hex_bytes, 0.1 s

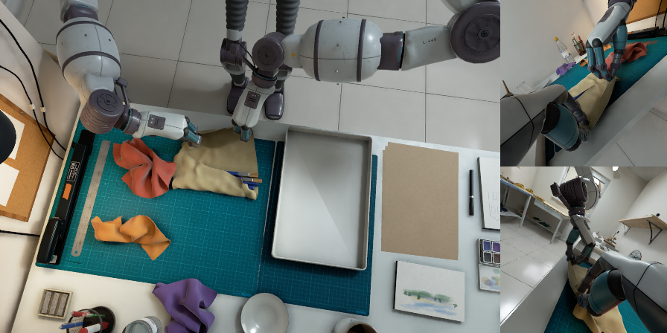R -170 988 385, 30 95 0, 94 -29 -16, 0, tips 22 51 151, 30 70 154, 6 69 153. L -7 1005 428, -3 100 -3, 34 4 94, 0, tips 22 -50 151, 29 -69 154, 6 -69 153. Base. Camera 1038, 1 96 29, 100 -1 0

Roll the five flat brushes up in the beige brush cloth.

7FA8018028248027FFFFF8008008008008008008008008007FA7F97D17E67FC7F7FF7800800800800800800800800800800800800
